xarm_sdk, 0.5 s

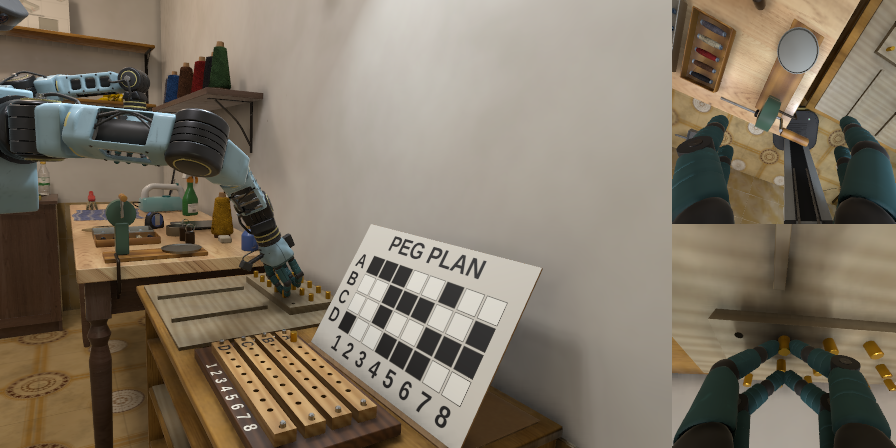R 542 -411 52, 41 -15 -90, 35 94 0, 7, tips 19 -11 130, 19 12 130, -19 6 129, -19 -5 129. L 480 111 340, 0 0 -100, 0 -100 0, 112, tips 19 66 131, 19 -66 131, -19 -66 131, -19 66 131. Base. Camera -326 -1101 383, 83 54 -15, 55 -84 4
right.set_servo_cartesian([542.0, -411.2, 52.0, 179.9, 25.7, 159.6])
right.set_gripper_position(55)
right.move_thumb(18.6, -11.3, 130.2)
right.move_index(18.6, 12.1, 130.3)
right.move_middle(-18.6, 5.6, 128.7)
right.move_ring(-18.6, -5.5, 128.8)
left.set_servo_cartesian([479.6, 110.5, 339.6, -179.9, 0.1, 0.0])
left.set_gripper_position(850)
left.move_thumb(18.6, 66.1, 131.0)
left.move_index(18.6, -66.1, 131.1)
left.move_middle(-18.6, -66.1, 131.0)
left.move_ring(-18.6, 66.1, 131.0)
base.move(0.0, 0.0, 0.0)

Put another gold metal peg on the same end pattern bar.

right.set_servo_cartesian([525.6, -426.4, 109.5, 179.8, 25.8, 154.6])
right.set_gripper_position(0)
right.move_thumb(18.6, 0.3, 125.3)
right.move_index(18.6, -5.6, 122.3)
right.move_middle(-18.6, -6.1, 122.5)
right.move_ring(-18.6, 6.3, 122.5)
left.set_servo_cartesian([479.7, 110.6, 339.5, -180.0, 0.1, 0.0])
base.move(-0.2, -0.1, 0.0)
